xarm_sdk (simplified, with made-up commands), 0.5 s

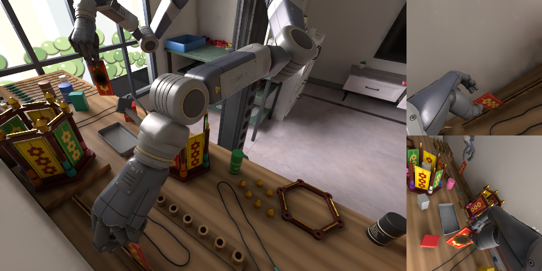R 528 -245 1052, 0 0 -100, 70 71 0, 0, tips 15 39 123, 24 51 125, 6 51 125, -10 43 56, -22 42 51. L 755 325 972, 8 1 -100, -99 -14 -8, 34, tips 15 -22 124, 24 -71 125, 6 -71 126, -10 -40 66, -21 -39 60. Base. Camera 789 515 1307, -58 -50 -64, -68 74 4
right.set_servo_cartesian([528.2, -244.9, 1052.5, 179.8, 0.2, 135.3])
right.set_gripper_position(0)
right.move_thumb(14.9, 39.2, 123.2)
right.move_index(23.8, 50.5, 125.3)
right.move_middle(6.2, 51.2, 124.8)
right.move_ring(-9.9, 42.9, 55.6)
right.move_little(-21.8, 41.8, 51.1)
left.set_servo_cartesian([755.0, 325.2, 971.6, -175.2, -0.1, -82.2])
left.set_gripper_position(299)
left.move_thumb(14.9, -22.5, 124.1)
left.move_index(23.7, -71.3, 125.1)
left.move_middle(6.3, -71.1, 125.6)
left.move_ring(-9.8, -40.3, 65.9)
left.move_little(-21.5, -39.3, 59.7)
base.move(0.0, 0.0, 0.0)

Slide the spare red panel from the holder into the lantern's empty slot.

right.set_servo_cartesian([528.4, -244.9, 1052.6, 179.8, 0.2, 135.3])
right.move_thumb(23.9, 89.2, 84.2)
right.move_index(13.8, 19.5, 104.3)
right.move_middle(3.0, 23.7, 103.9)
right.move_ring(-10.0, 43.1, 55.2)
right.move_little(-21.2, 40.9, 51.9)
left.set_servo_cartesian([762.0, 326.6, 945.5, -175.1, -0.1, -82.6])
left.set_gripper_position(209)
left.move_thumb(14.9, -26.5, 124.1)
left.move_index(23.7, -66.3, 125.1)
left.move_middle(6.3, -65.1, 124.6)
left.move_ring(-9.9, -40.5, 65.9)
left.move_little(-21.4, -39.5, 59.7)
